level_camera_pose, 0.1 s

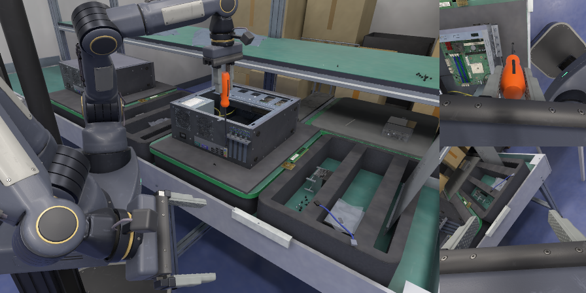R -23 365 343, 78 47 41, 15 50 -85, 110. L 18 262 829, 6 100 1, -75 5 -66, 32. Camera 672, 1 49 87, 100 -2 0
R494591336578547541515550415110 L504565457506600501425505434032

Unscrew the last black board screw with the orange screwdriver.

L507578458502600501418502443000
